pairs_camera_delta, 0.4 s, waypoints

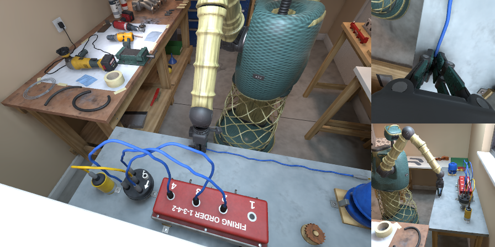R 72 110 792, 7 61 79, -25 77 -58, 11. Base. Camera 1536, -8 -61 -79

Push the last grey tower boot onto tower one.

position x=-142 y=-23 z=+30 grip=-11 | base forward=+0 left=+0 turn_left=+0.0
